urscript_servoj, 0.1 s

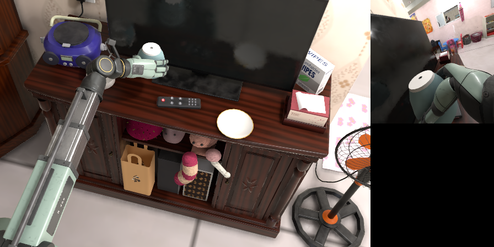R joints -15 99 97 98 -50 -55 124, 817 87 1012, 81 19 -55, 24 -97 2, 96, tips 15 -13 122, 22 99 126, 4 97 126, -12 98 122. Torso joints 508. Camera -87 -471 2069, 55 24 -80, 48 -88 6
servoj([-0.2632, 1.7272, 0.097, 0.098, -0.8689, -0.9557, 2.1620])
rq_move(0)
set_thumb([0.015, -0.013, 0.122])
set_index([0.022, 0.099, 0.126])
set_middle([0.004, 0.097, 0.126])
set_ring([-0.012, 0.098, 0.122])
set_torso([0.508])

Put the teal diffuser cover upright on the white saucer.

servoj([-0.1728, 1.7029, 0.096, 0.097, -0.8699, -0.9112, 2.1516])
rq_move(41)
set_thumb([0.010, -0.003, 0.123])
set_index([0.021, 0.089, 0.128])
set_middle([0.005, 0.084, 0.126])
set_ring([-0.011, 0.090, 0.123])
